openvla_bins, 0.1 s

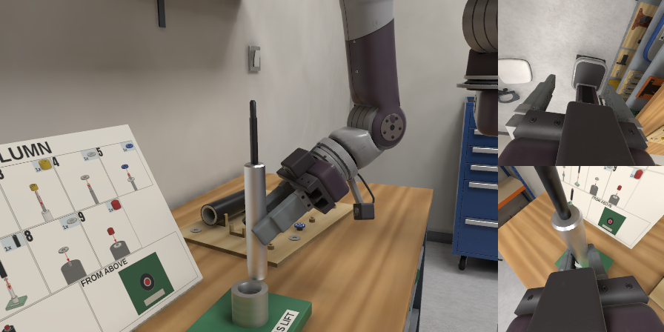R 14 83 575, -75 64 -15, -35 -20 91, 27. L 585 53 287, 2 97 22, -90 -8 43, 94. Base. Camera 356, -2 -97 -22

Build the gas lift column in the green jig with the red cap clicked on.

125 130 125 129 128 129 47 128 128 128 128 128 128 255 128 128 128
